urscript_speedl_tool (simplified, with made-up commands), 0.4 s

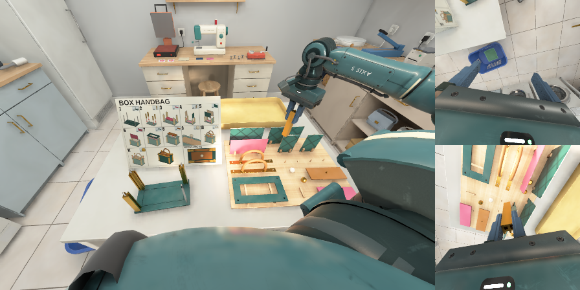R 265 334 458, 1 100 1, -57 0 82, 19. L -547 158 125, 0 100 0, -39 0 -92, 110. Base. Head -29 46. Camera 585, 0 72 70, 100 0 0

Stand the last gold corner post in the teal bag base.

right: speedl(in_tool([0.249, 0.099, -0.001, -0.01, 0.00, -0.70]), a=5)
right: rq_move(255)
left: speedl(in_tool([0.000, 0.000, 0.000, 0.00, 0.00, 0.00]), a=5)
left: rq_move(0)
set_base([0.000, 0.000, 0.000])
set_head([0.00, 0.00])
